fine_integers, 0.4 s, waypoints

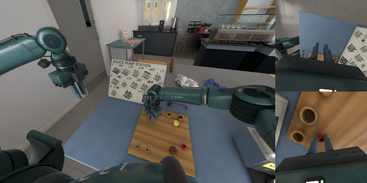R 464 50 31, 0 0 -100, -67 -74 0, 20. L 327 352 260, 0 0 -100, 100 -4 0, 17. Base. Camera 111 26 519, 74 24 -63, 30 -95 0
46415,5028,3070,29289,-11293,52,2035,32712,35237,26022,22627,21773,-38,1745,0,0,0

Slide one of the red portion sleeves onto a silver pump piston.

45981,-2320,6707,29294,-11308,49,0,32693,35216,26047,22628,21773,-30,1745,1,-19,-1
